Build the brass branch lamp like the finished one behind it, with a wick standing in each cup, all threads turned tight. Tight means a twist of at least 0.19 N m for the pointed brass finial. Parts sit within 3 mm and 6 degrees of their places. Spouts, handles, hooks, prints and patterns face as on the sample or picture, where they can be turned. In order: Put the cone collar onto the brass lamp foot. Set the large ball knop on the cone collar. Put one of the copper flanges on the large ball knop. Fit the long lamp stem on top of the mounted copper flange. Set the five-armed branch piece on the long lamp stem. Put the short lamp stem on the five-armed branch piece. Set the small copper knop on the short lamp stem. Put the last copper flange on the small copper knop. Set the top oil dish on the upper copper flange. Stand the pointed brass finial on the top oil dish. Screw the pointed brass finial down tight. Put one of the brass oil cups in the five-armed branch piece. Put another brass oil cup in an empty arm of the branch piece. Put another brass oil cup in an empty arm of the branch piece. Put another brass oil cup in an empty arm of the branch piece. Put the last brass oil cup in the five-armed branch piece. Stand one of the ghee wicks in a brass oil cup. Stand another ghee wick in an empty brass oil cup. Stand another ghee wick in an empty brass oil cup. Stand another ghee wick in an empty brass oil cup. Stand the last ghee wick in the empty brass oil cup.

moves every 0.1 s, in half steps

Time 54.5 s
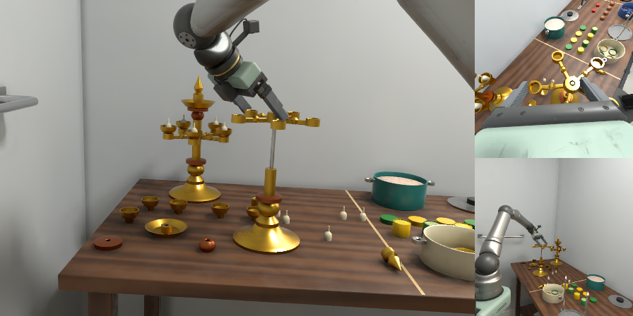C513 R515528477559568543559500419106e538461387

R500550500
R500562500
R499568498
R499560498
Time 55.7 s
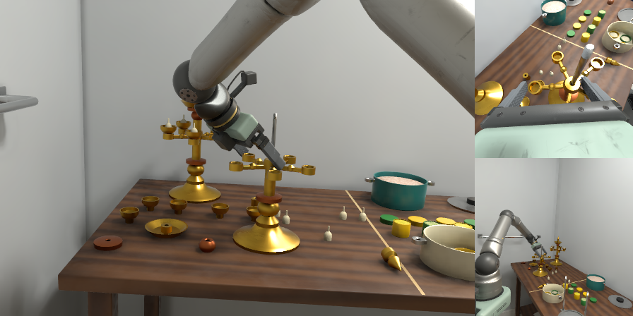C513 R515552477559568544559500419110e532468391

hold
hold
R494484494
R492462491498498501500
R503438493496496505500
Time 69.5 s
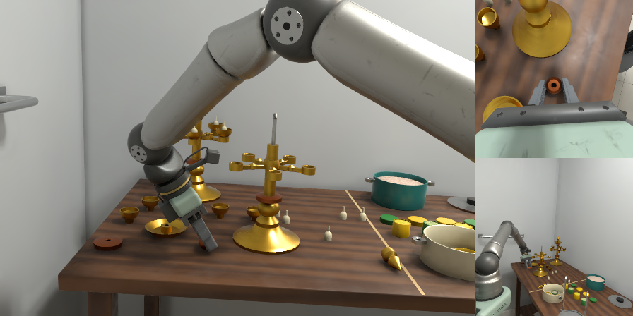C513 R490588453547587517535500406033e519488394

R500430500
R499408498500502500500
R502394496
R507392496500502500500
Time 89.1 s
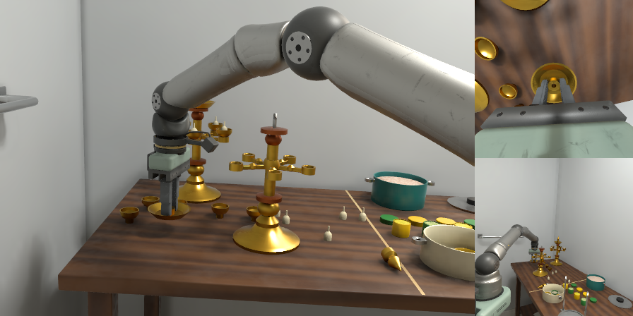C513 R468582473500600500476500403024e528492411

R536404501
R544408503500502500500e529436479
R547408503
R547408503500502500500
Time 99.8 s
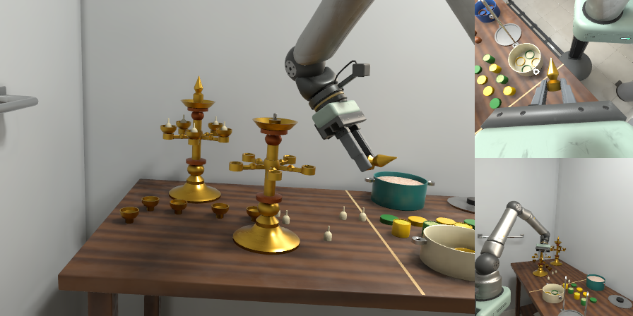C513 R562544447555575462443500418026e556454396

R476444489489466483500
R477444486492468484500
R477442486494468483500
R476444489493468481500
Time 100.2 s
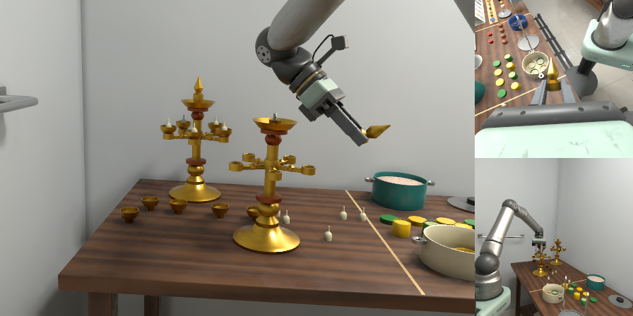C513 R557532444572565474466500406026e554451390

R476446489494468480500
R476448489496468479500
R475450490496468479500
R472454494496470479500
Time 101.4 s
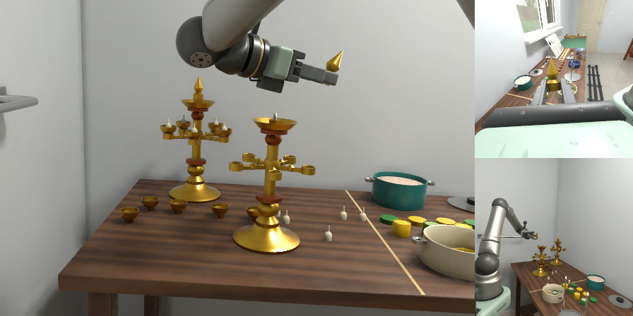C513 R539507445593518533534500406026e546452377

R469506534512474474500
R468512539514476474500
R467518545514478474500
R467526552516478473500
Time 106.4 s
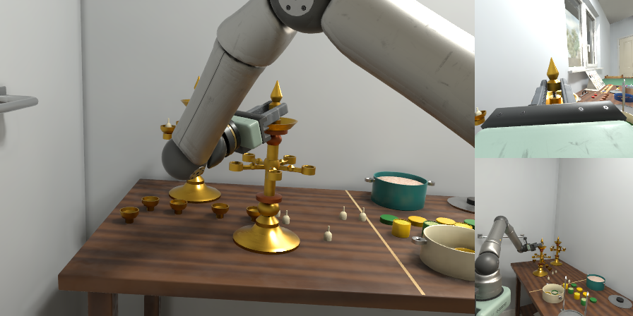C513 R521523470571466562566500424026e519479383

R503510501
R501510502
R501514502
R501516502
hold
R501516502
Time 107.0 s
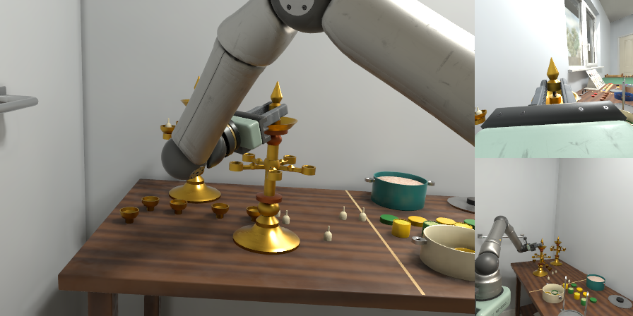C513 R521523470571467562566501425026e519479383

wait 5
R501508502
R501500502
R501492502
R500482500
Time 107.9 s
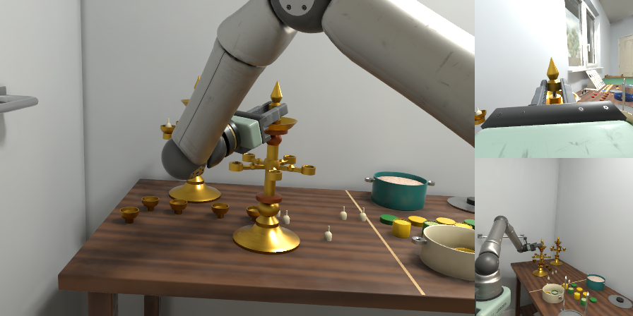C513 R521523470571467562566500424026e519479383

R490472492498500501500
R478468483496500505500
R460472474490500511500
R441480466484500520500
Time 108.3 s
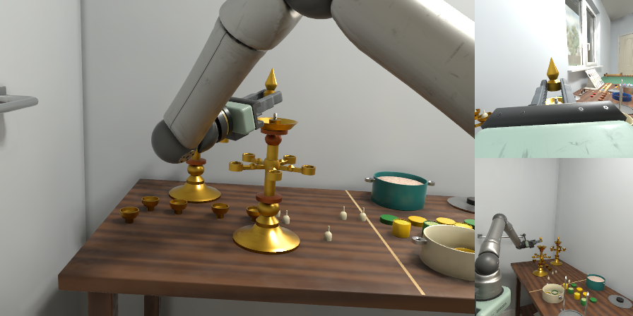C513 R518517468572470562565500424026e521475380

R434498466480500524500
R435514472478500526500
R438532477477500527500
R442542480477498527500
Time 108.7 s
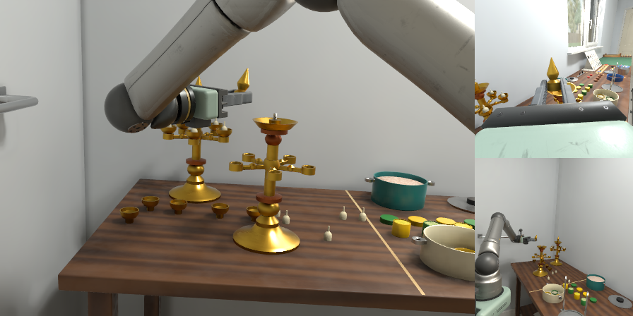C513 R501519460576498565565500424026e521474378

R447548484477498527500
R451552486477500527500
R452556488477500527500
R452558488477500527500
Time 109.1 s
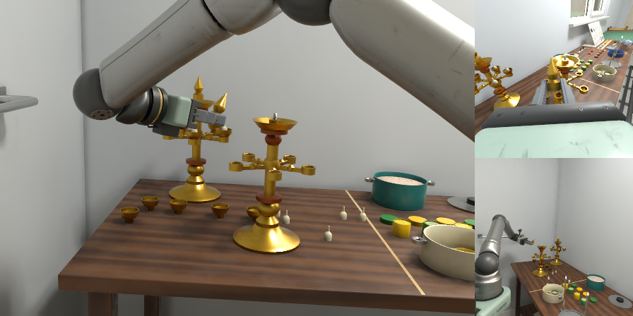C513 R490530457573525564566500425026e519478380

R454560487477500527500
R453562489477500527500
R453560489477500527500
R453562489478500528500
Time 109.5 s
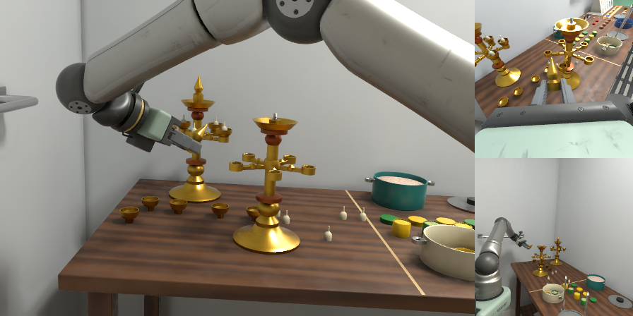C513 R479544454566550557566500424026e518483385

R455562488478500528500
R455562488477500527500
R453564489475500528500
R453566489477500527500
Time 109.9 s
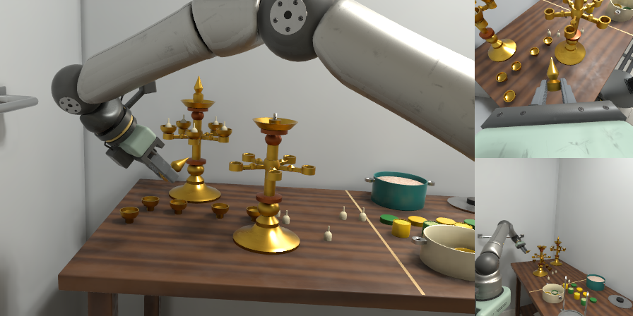C513 R469558452553572545565500424026e517488390

R455566488477498527500
R455566488478498528500
R456568490478500528500
R456570490477500527500
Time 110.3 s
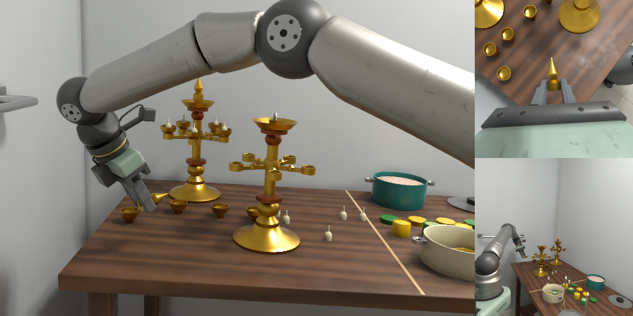C513 R459573449536588531566500425026e517494396

R458570489478500526500
R461566491480500524500
R473552495485500517500
R486538497492500510500
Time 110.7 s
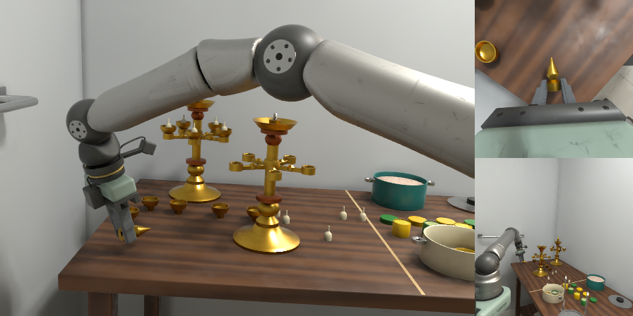C513 R451587447520596517566500424026e517502402

R493524497
R499516498
R500510500
R500504500
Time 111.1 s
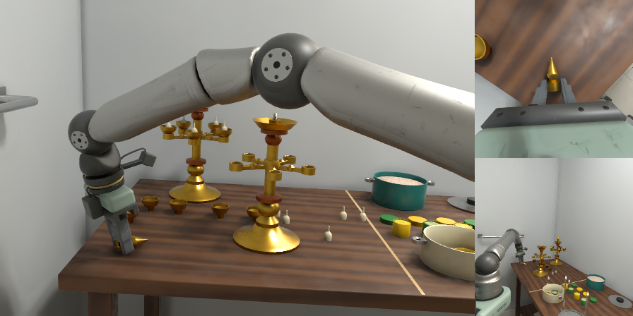C513 R450591447519597516566500425026e517504403

R500502500
R500502500500500500516
hold
hold
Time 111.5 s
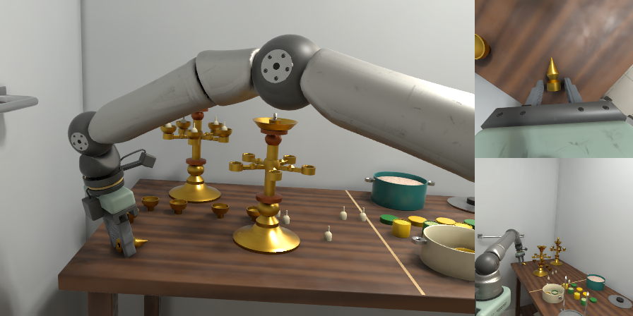C513 R450592447518597516566500425042e517504403

hold
R500500500498500501500
R500500500496500505500
R500498500492500510500
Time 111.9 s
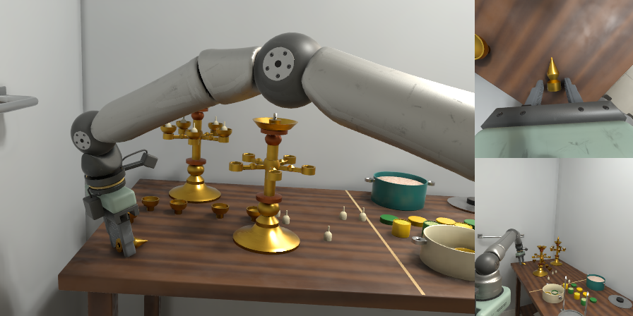C513 R450592447517597515566500425042e517503403

R500500500486500516500
R500502500482500521500
R499500498479500523500
R498498497477500527500
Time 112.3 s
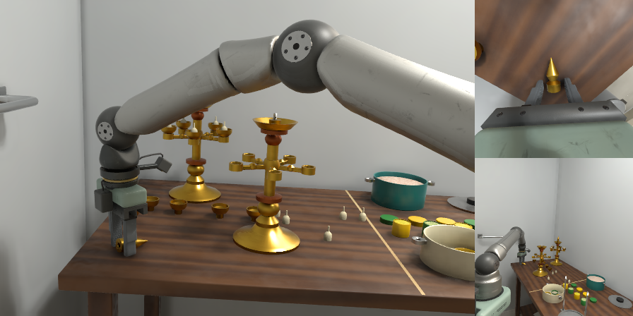C513 R450592447500600500566500425042e524498410

R497500499477500527500
R497498499477500527500
R498500497478500526500
R500498500481500522500
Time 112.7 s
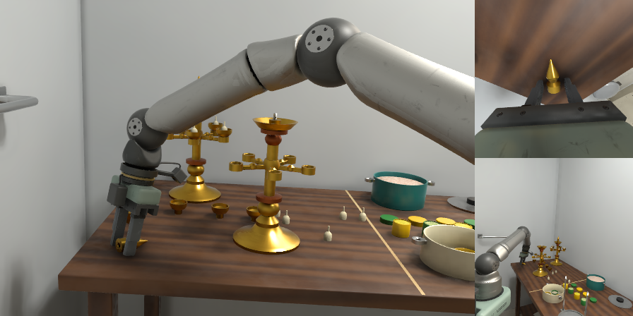C513 R449592446483597485566500424042e533496420

R500498500485500517500
R500500500490500511500
hold
R499500498498500501500
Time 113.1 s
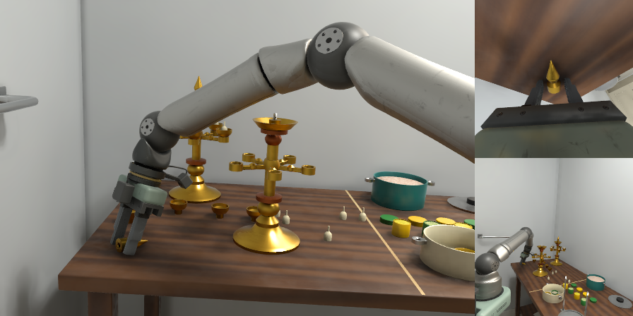C513 R449591446474594478566500425042e538497424

R500500500
hold
hold
hold
R500500500500500500460
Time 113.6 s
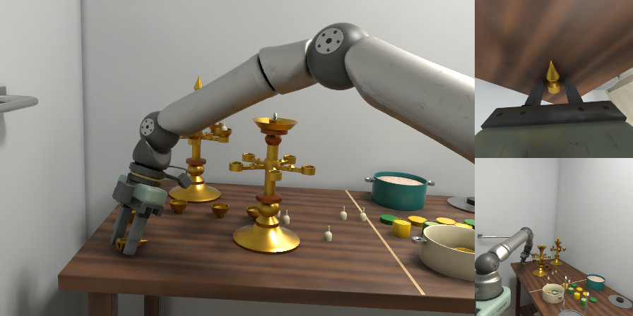C513 R449591446474594477566500424042e538498424

R500502500500500500460
R500502500500500500465
hold
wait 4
R500484500502500499500
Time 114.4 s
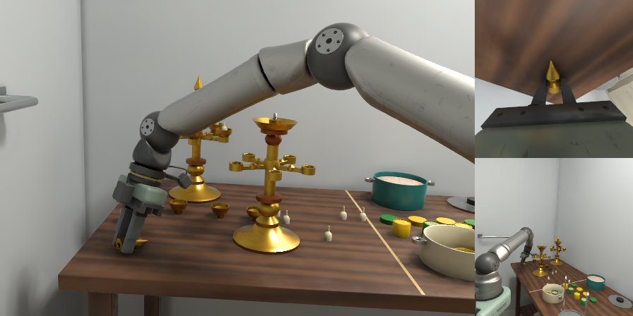C513 R449591446474594477566500424026e538498424

R506464501504500495500
R514438503510498489500
R524422504516498480500
R532416501520498476500
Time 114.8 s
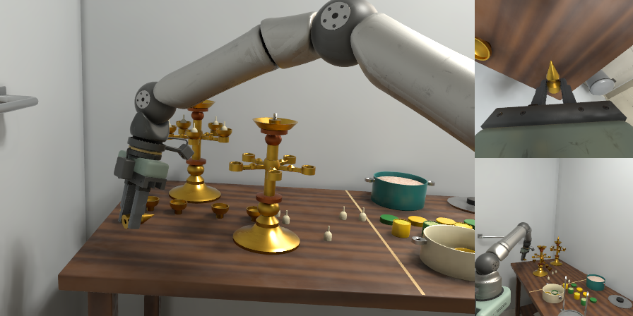C513 R453577447485598486566500425026e538489419

R539422501523498473500
R540426500525498472500
R543426497525498472500
R546426497525498472500
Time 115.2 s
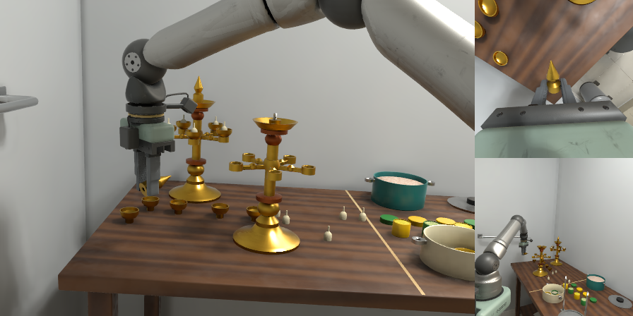C513 R462561447505600505567500426026e537476408

R550426497525498472500
R549426495525498472500
R549428495525498472500
R551430498525498472500
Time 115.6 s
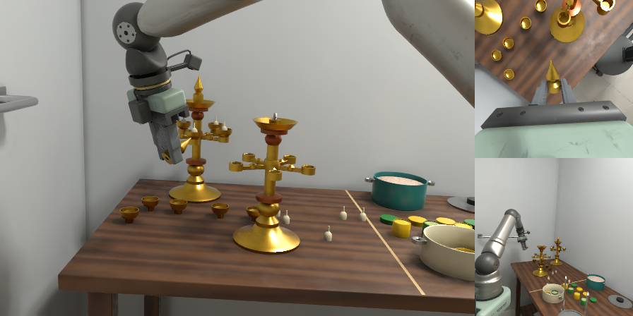C513 R472547446522595521568501427026e538466397

R554432499525498472500e510470468
R553434502525498472500
R554438504525498472500
R555442508525498472500
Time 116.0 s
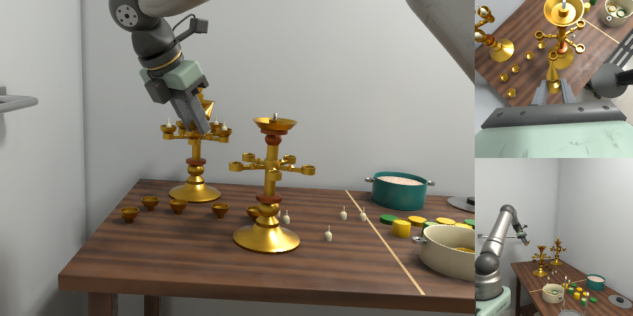C513 R485531447542581541570500428026e541460390

R558446513525498472500
R558454517525498472500
R559462522526498474500
R559470534526498474500
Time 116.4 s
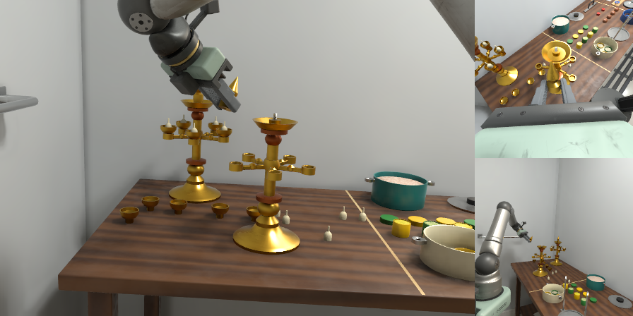C513 R498521451555562556571500430026e544455384

R562478541526498474500
R564488549526498474500
R568496554524498475500
R566504560524498478500
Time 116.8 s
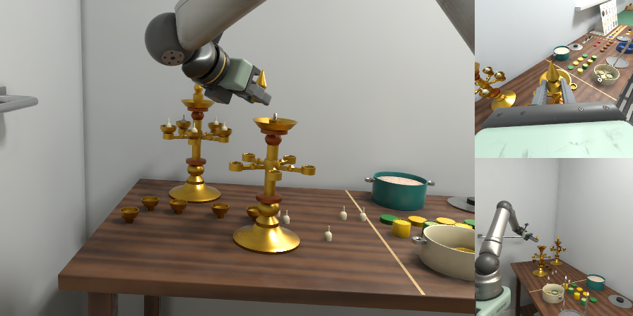C513 R511519461563541565572500431026e545454384

R559510560520498480500
R545510545515498486500
R530506528509498492500
R515502512
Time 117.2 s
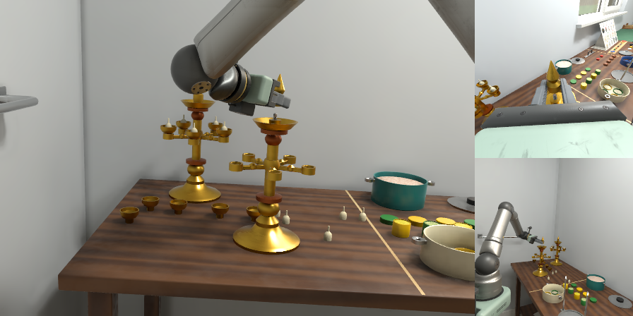C513 R521521471566526571573500432026e545456387

hold
hold
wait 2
R498500497
R497500495
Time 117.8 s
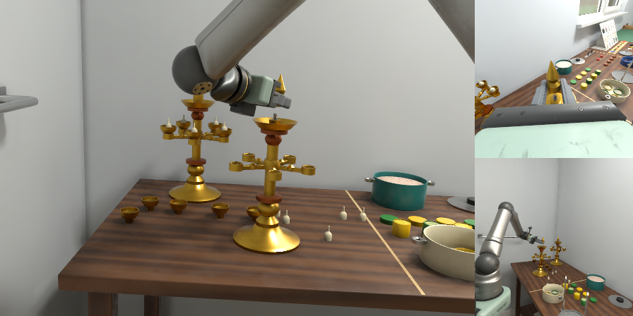C513 R522521471566526571573500432026e545456387

R494502494
R494506494
R495508496
R499508498
